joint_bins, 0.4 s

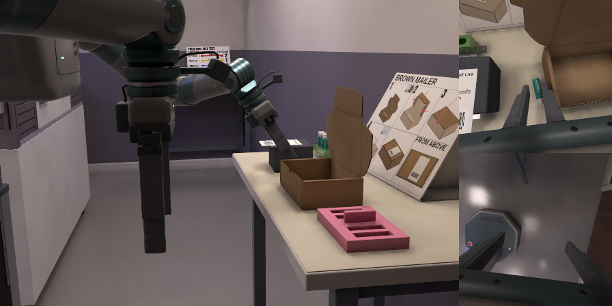R joints -1 86 -13 144 -104 85 -125, 322 -411 127, 0 0 -100, 0 -100 0, 128. L joints 36 46 -49 119 -146 80 60, 621 245 61, 53 -9 -84, 3 -99 12, 25. Torso joints 828. Base. Camera 375 -1050 350, 6 98 -20, 100 -7 -2

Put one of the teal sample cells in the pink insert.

128 128 128 128 128 128 128 255 122 123 125 119 118 119 127 50 128 128 128 128
